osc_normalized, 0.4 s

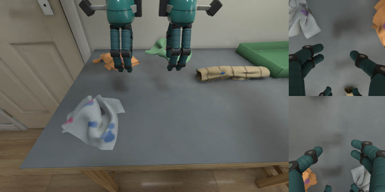R 500 -78 104, -1 0 -100, -100 -5 1, 56, tips 0 -37 146, 12 35 147, -12 36 147. L 489 46 105, -1 0 -100, 100 -7 -1, 51, tips 0 35 145, 12 -34 146, -12 -34 147. Base. Head 0 45. Camera 190 0 265, 71 0 -71, 0 -100 0

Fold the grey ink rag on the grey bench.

[0.000, 0.000, 0.000, 0.000, 0.000, 0.000, 0.11, 0.000, 0.000, 0.000, 0.000, 0.000, 0.000, 0.000, 0.000, 0.000, -0.119, 0.038, -0.002, 0.008, -0.004, -0.442, 0.21, 0.000, 0.043, 0.004, 0.000, -0.030, 0.003, 0.000, -0.033, 0.004, 0.000, 0.000, 0.000, 0.000, 0.000]
